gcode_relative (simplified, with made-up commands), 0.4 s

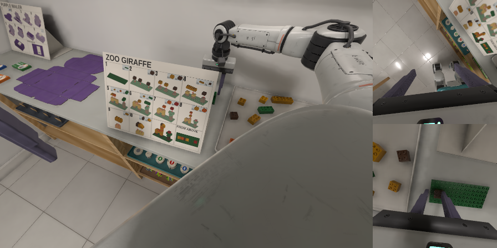R 497 -493 54, 0 -1 -100, 80 60 0, 42. L 346 139 295, 0 0 -100, 0 -100 0, 128. Base. Head -37 52. Camera 131 -45 499, 49 -37 -78, -60 -80 0

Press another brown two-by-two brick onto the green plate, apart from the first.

T1 G91 G1 X-84.7 Y-7.5 Z13.0 A-0.1 B0.0 C-6.4 S42.3
